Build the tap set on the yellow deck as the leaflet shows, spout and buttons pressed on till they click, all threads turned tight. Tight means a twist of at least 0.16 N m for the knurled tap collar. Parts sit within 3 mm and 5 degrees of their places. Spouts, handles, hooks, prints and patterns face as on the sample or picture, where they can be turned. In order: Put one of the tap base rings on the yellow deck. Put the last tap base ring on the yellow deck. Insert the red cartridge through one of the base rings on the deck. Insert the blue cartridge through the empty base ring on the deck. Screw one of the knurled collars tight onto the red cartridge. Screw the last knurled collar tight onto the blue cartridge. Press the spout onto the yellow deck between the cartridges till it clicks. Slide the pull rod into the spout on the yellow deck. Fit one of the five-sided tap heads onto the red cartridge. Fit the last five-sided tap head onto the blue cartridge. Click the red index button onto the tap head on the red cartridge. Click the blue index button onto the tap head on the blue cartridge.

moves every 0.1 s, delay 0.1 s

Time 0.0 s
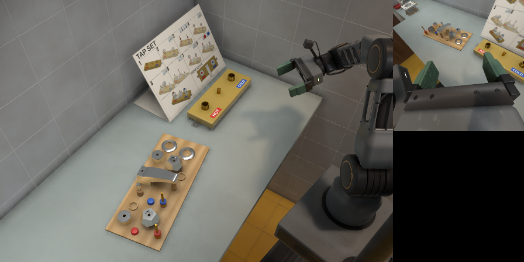C549 R575705485409535479476497597094e619636426

hold
R500497500
R500490500e500491500
R500482500e500482500
R500480500e500478501
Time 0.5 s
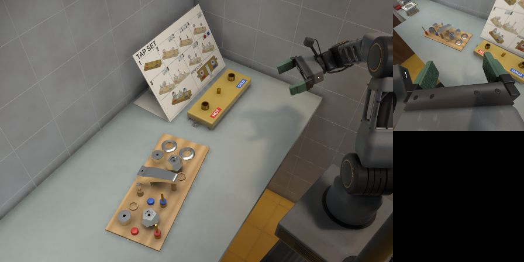C549 R575702485409535479476497597094e619635426

R500483500e500481502
R500489500e500488501
hold
hold
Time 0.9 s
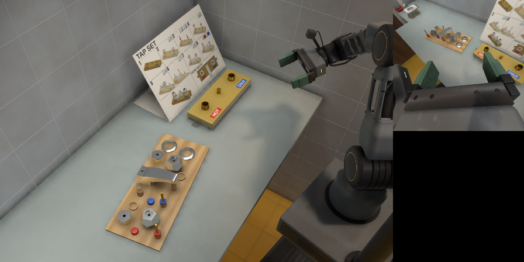C549 R575696485409535479476497597094e619627427

hold
hold
B501500500
B509500500
B523500500
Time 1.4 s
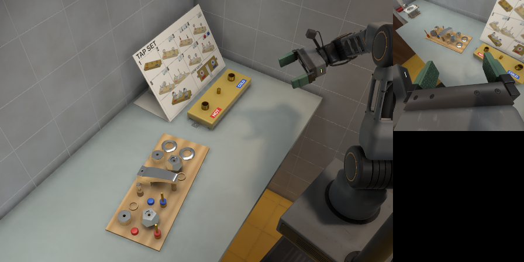C549 R575696485409535479476497597094e619627426

B538500500
B549500500
B554500500
B552500500
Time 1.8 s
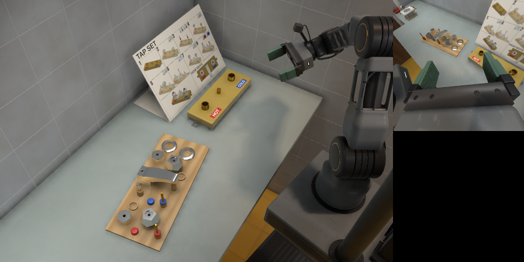C549 R563696497409535479476497597094e605627441

B545500500
B533500500
B517500500
hold
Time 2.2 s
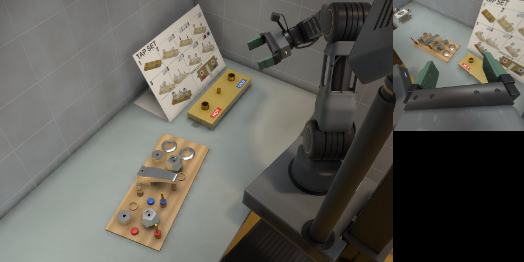C549 R551696509409535478476497597094e595627450

hold
hold
hold
hold
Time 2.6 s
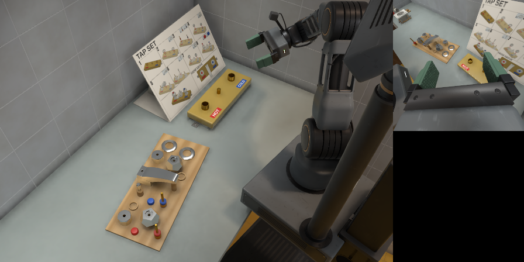C549 R550696509409535479476497597094e595627451

hold
hold
R494503496499499497500
R486506490497498494500
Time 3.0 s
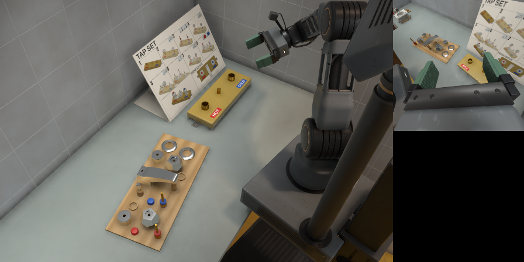C549 R550696509409535479476497597094e595627451

R474511480495497488500
R464516472495496483500
R456520466496497479500
R453521462497497478500
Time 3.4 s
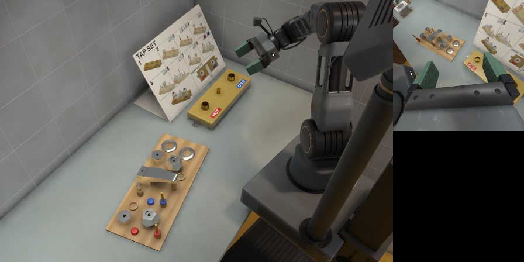C549 R540700502417548472472507596094e590625447

R453520461500498479500
R453519461503499481500
R453518460505499484500
R453517460507500486500
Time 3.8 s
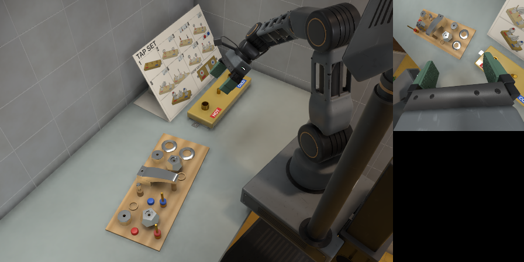C549 R518709485437571469473517595094e583623439

R453516460509501489500
R453515459510501492500
R456512461510501496500
R461510465509501499500
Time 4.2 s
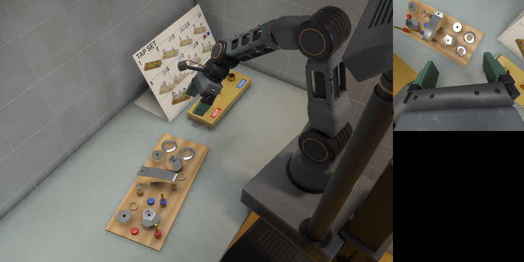C549 R498717467450584479476510596094e575624434

R472507475506500500500
R483504485504500500500
R492501494
hold
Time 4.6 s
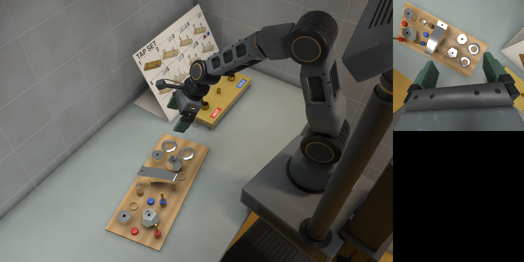C549 R485720456452587488476500597094e570625431

hold
hold
hold
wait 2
R497498503500498500478
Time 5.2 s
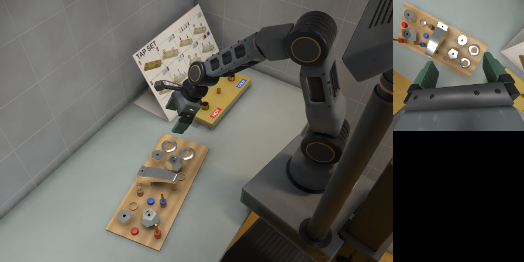C549 R484720455452587488477500597094e569625430

R494498507500496500500
R487511515500493500500
R482528521500490500500
R480544522500489499500
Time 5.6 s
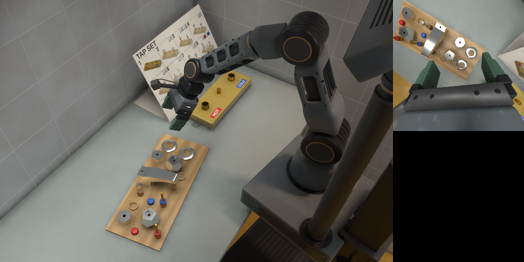C549 R480723460453587484469500595084e566627433

R483552519501491499500
R489553513501494500500
R494548507500497501500
R498535503500499500500
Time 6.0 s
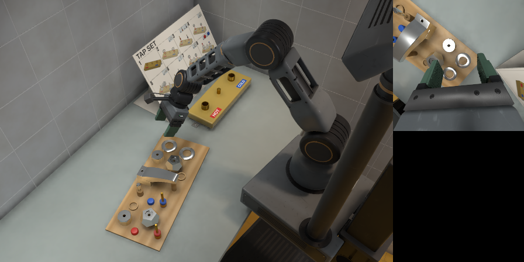C549 R474745467456587479458500591072e550639445

R500521501
R501509500
hold
hold
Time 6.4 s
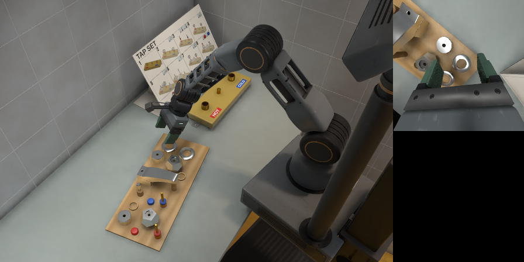C549 R474753467456587479457500590072e545645448

R500500500
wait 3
R500508500
R500517501500500501500
R500528501
R501534501
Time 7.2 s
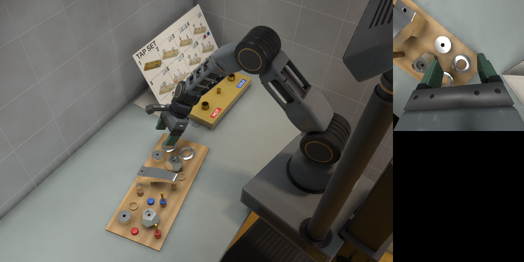C549 R474757467456587479457500590072e543647449

R500529500
R500519500
hold
R500502500
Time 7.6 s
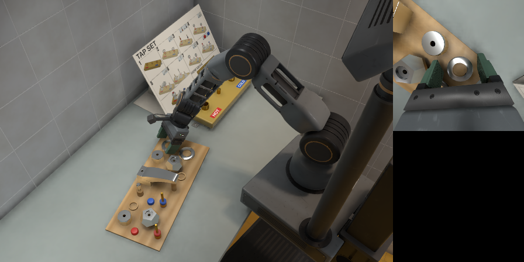C549 R474769467455587479457500590072e538654453

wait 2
R500500500500500500460
R500500500500500500460
R500500500500500500460
R500499500500500500460
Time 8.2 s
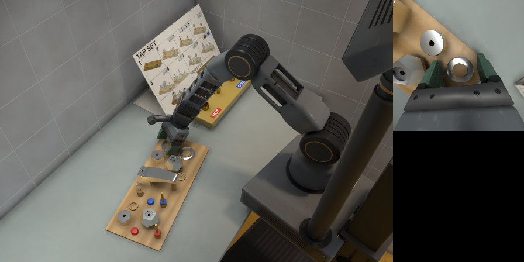C549 R474769467455587479457500590067e538655453

R500499500500500500460
R500500500500500500490
R500500500500500500490
R500500500500500500490
hold
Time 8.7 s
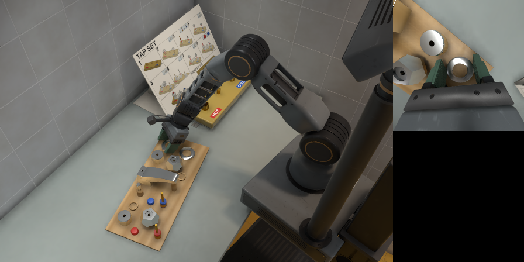C549 R474769467455587479457500590056e538655453

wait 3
R500493500
R501485501
R506474507500502500500
R512467516500505500500
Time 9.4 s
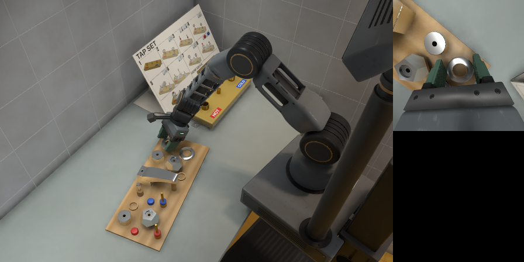C549 R474765468455587479458500591056e539653452

R521468530500510500500
R530475542500514500500
R534481548500516500500
R535484550500516500500
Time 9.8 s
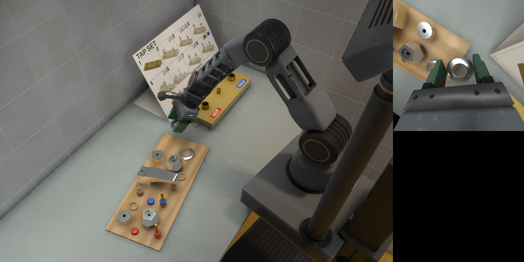C549 R485752482452587487473499596056e550643453

R535486550500516500500
R535488549500516499500
R532491544501515499500
R526495537501513500500
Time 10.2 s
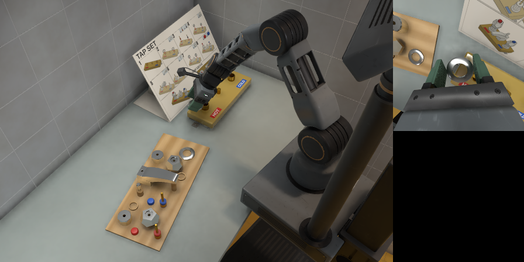C549 R500746503451587498497500600056e560640458

R517500525500508500500
R509504513500504500500
R503504505
R501502501
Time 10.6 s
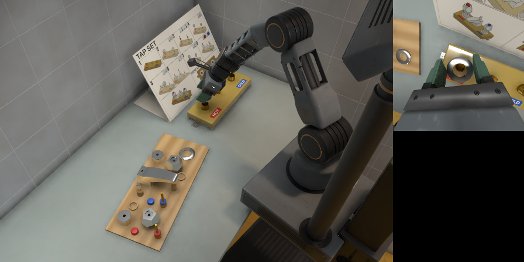C549 R507746513451587504507500600056e565640462

hold
hold
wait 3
R501506499500501500500
R502512498
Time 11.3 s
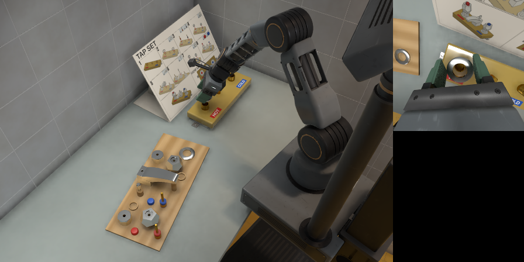C549 R507748513451587504508499600056e564641463

R502518498
R501521499500500499500
R500519500
R500516500
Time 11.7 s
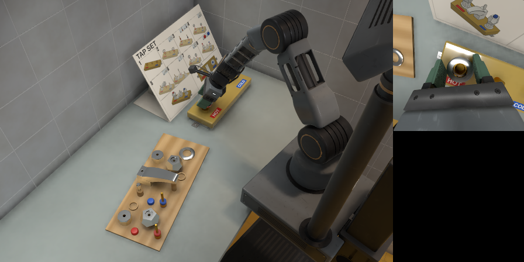C549 R508755512451587505508499600056e563644465

R500513500
R500512500
R500508500
hold
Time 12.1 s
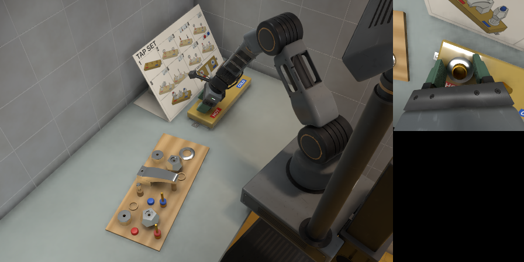C549 R508761512451587505508499600056e561647468

hold
R500499500500501500515
hold
R500500500500500500500
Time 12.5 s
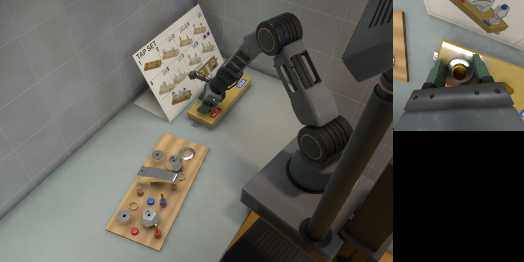C549 R508761512451587505509499600058e560648468

hold
hold
hold
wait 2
R500493500
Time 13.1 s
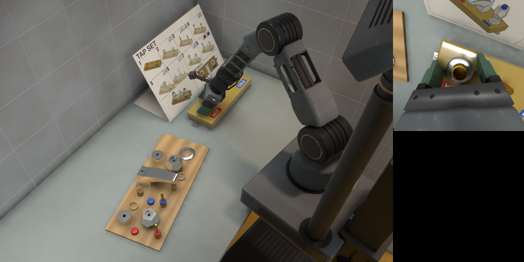C549 R508761512451587505509499600071e560648468

R499485499500499500500
R497475491500496500500
R494469479500493500500
R489475461500486500500
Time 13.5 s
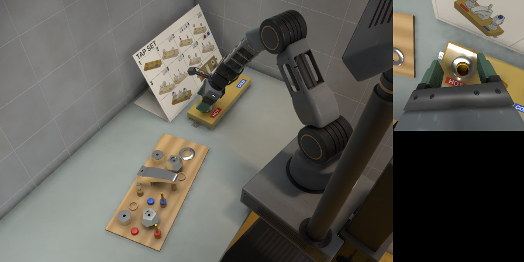C549 R507753510451587503505499600071e562644465

R484486446500480500500
R482495439500477500500
R482498438499477500500
R482501438499477500500
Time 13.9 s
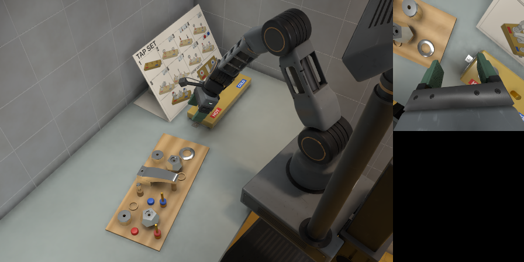C549 R499747483453587487472499596071e560636452

R483506440500477500500
R485514447500480500500
R488520458499484500500
R493519476499490500500
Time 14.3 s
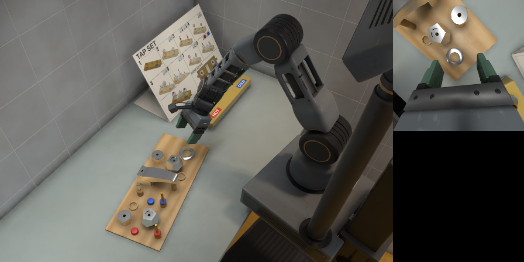C549 R493751462458587476448499585071e555636447

R497515490
R500508497
R500503500
R500501501500500500500
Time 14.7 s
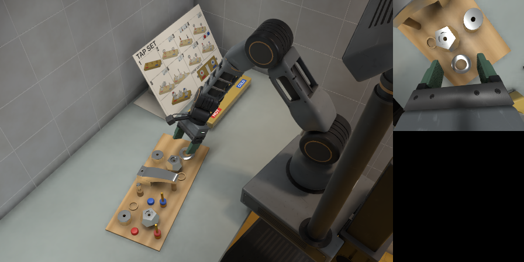C549 R491756458460587473443499582071e550640447

hold
hold
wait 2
R500506500
R500513500
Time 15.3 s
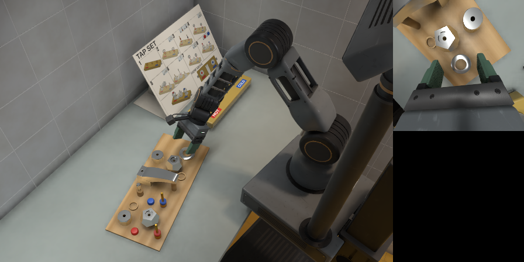C549 R491757458460587473443499582071e550640447

R499522500
R500527500
R500523500
R500514500
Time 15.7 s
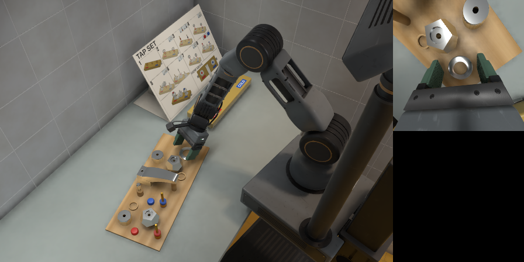C549 R491767458460587472443499582071e545646450

R500506500
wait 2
R500499500500500500460
R500500500500500500460
R500500500500500500460
hold
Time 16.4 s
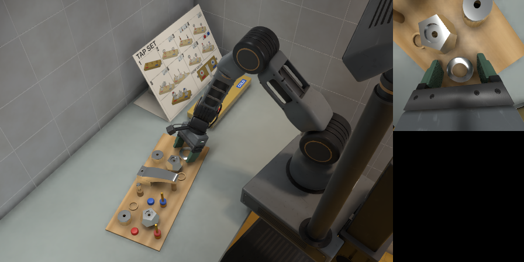C549 R491769458460587473443499582071e543648451

R500500500500500500460
R501500500500500500460
R501500500500500500490
R500500501500500500490
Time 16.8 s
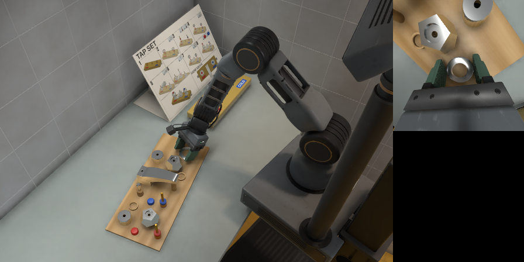C549 R491769458460587473443499582056e543648451

R500500501500500500490
R500500500
hold
hold
hold
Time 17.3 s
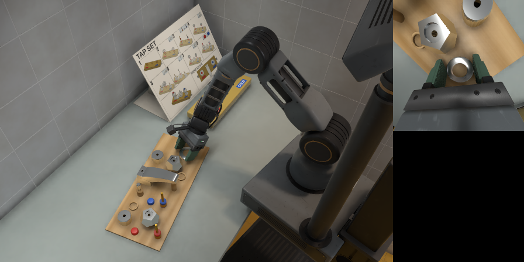C549 R491769458460587473443499582055e543648451

hold
R500492500
R501483502
R506473512500504500500
R512468526499509500500
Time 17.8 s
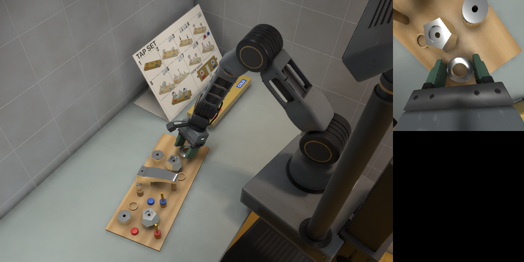C549 R492764459459587473443499582055e545646450

R518472542499515500500
R524481554500519500500
R527487561501522500500
R527489563501523500500
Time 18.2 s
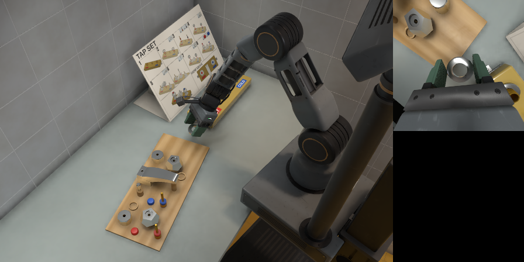C549 R500753478454587483464500593055e556639453

R527491563500522500500
R527492563500522500500
R528492563500523500500
R528491563501523500500
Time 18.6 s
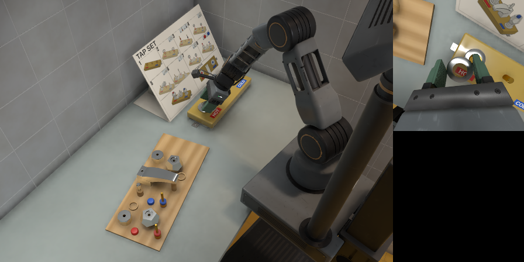C549 R513749505450587498497500600055e565638460

R528491563501522500500
R528492563500523500500
R529495563500523500500
R528498562501522499500
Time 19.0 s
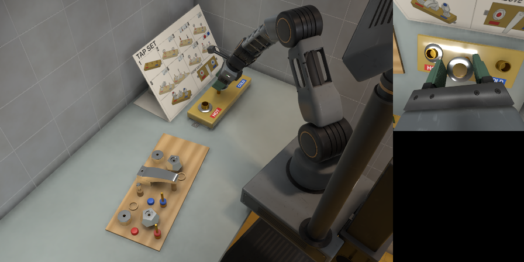C549 R525745532452587515530500595055e572641467

R526505557501520499500
R521512548500517500500
R513515530500511500500
R506515514501505500500
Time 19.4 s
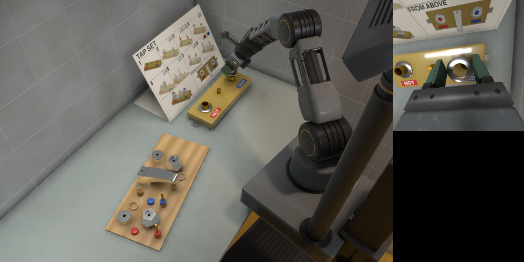C549 R537749555459587527556500583055e576651478

R501509504501502500500
hold
R499501499
R499501499
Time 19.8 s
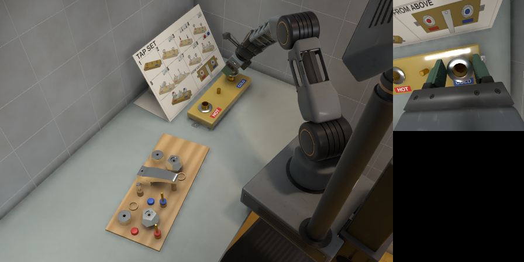C549 R537751556460587529557500582055e576652479

hold
hold
hold
R500505500
R500511500
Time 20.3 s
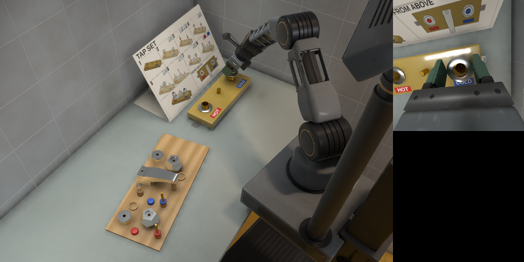C549 R537752556460587529557500582055e576653479

R500514501
R500514501
R500514500
R499514500
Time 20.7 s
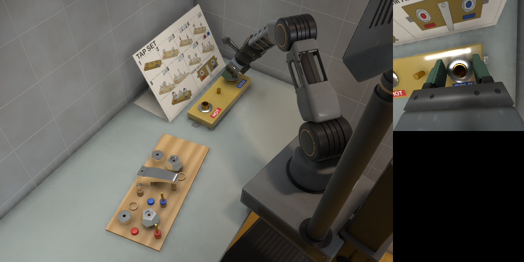C549 R537758556460587528557500582055e575656481

R500508500
hold
hold
R500500500500500500515
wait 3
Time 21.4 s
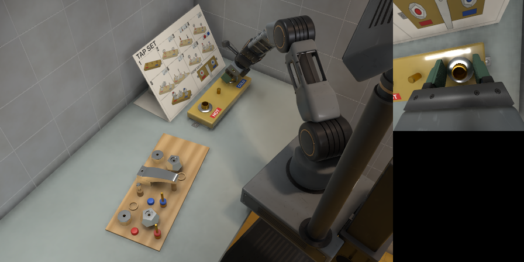C549 R537761556460587529557500582055e575658483

hold
hold
hold
hold
R500492500
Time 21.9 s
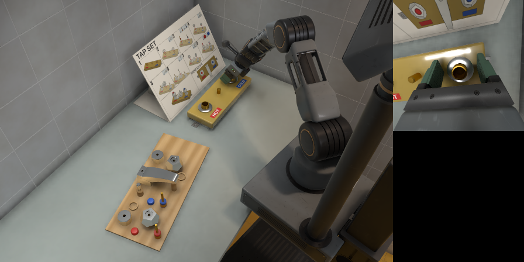C549 R537761556460587529557500582070e575658483

R499484499500499500500
R496474489500496500500
R491470476500492500500
R484475459500486500500
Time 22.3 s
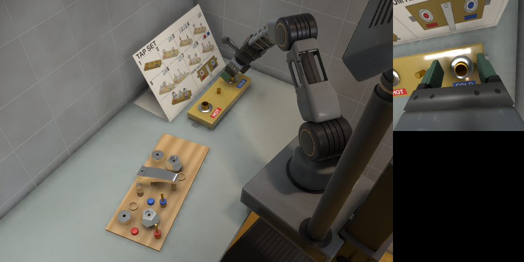C549 R536754555459587528555500584070e575653480

R480485445500482500500
R478491438500479500500
R477494436499478500500
R477496437499479500500
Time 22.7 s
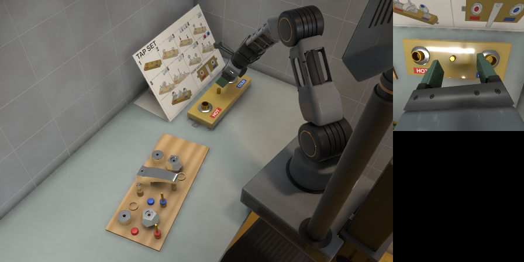C549 R528746533453587517533499594070e574642469

R477497437500479500500
R477496436500478500500
R477496436499478500500
R477497436499478500500
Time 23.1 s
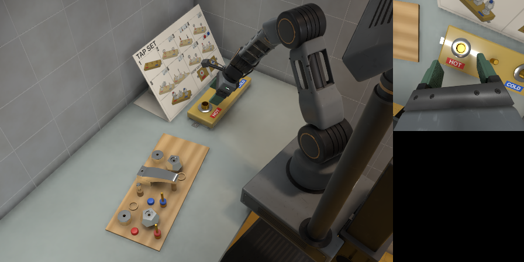C549 R518744506451587502502498600070e571635458

R478497436500479500500
R478496437500479500500
R478496437499478500500
R478497437499478500500
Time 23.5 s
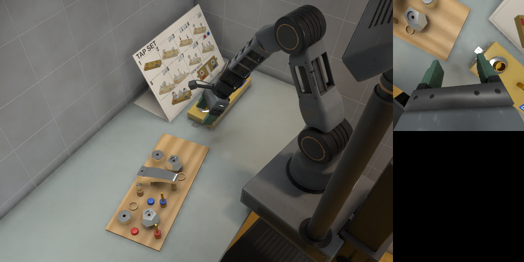C549 R506742475453587485467498594070e566630445

R478496437499479500500
R478496437500479500500
R479496437500478500500
R479496437499478500500
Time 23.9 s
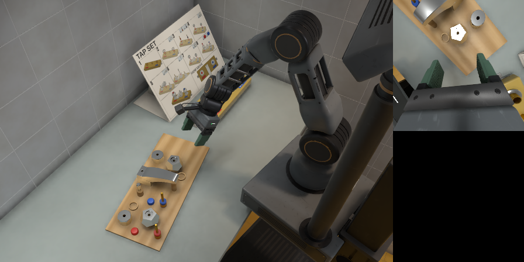C549 R498741451459587473442499582070e563629438

R478496437499479500500
R478496437499479500500
R479496437500478500500
R479496437500478500500
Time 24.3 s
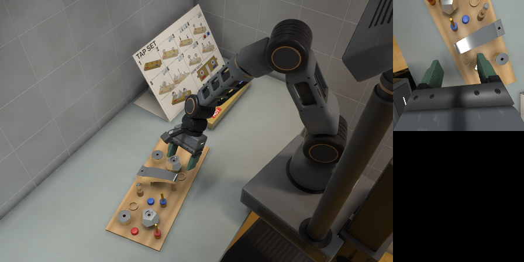C549 R489739424470587461420499560070e557630429

R478497437499479500500
R478500438499479500500
R479503439499479500500
R481510445500481500500
